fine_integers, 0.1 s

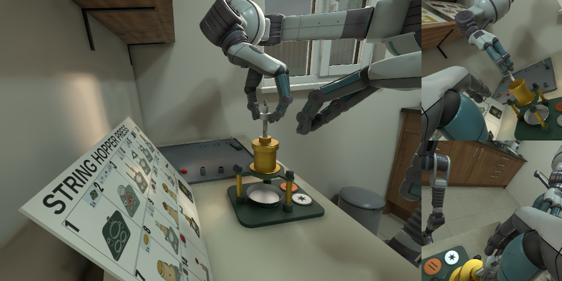R 595 -29 258, 1 0 -100, -66 75 -1, 29, tips 21 34 153, 33 82 155, 9 83 155. L 535 191 235, 26 -36 -90, -51 73 -45, 119, tips 21 14 152, 30 -130 154, 6 -130 154. Base. Camera 742 435 344, -1 -95 -30, -100 4 -7
59465,-2939,25751,-11073,29342,-58,2867,2108,3365,15283,3336,8227,15497,900,8317,15473,53531,19144,23514,-8809,27920,-6545,11900,2136,1355,15192,2993,-12973,15355,582,-13026,15444,0,0,0

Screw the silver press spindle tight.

59480,-2918,25731,-11050,29376,-88,2274,2108,3665,15383,3336,7727,15497,900,7817,15473,53554,19184,23478,-8814,27923,-6550,11900,2134,1349,15194,2996,-12957,15361,582,-13008,15449,14,13,3
